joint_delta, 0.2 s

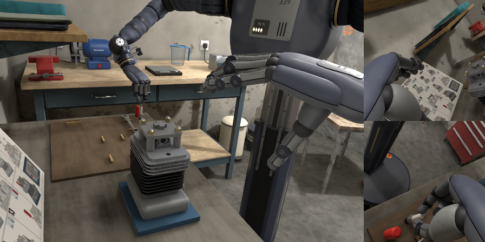R joints 87 111 -124 109 119 -66 -117, 188 -452 954, 0 0 -100, -13 99 0, 3, tips 16 33 123, 17 58 124, 6 43 72, -10 40 64, -22 39 58. L joints 51 36 -27 64 120 -87 -74, 594 195 1166, 3 -65 -76, -4 76 -65, 96, tips 15 12 123, 21 -106 124, 4 -107 125, -13 -107 121, -28 -103 103. Torso joints 837. Base. Camera 895 335 1286, -72 -58 -36, -65 76 7

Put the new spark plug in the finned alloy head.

R499493489494500512495509t499495501i498508502m500500502r500500502l501500502 L499501500502500500500500t500499501i500500500m500501500l500498500 B500500500
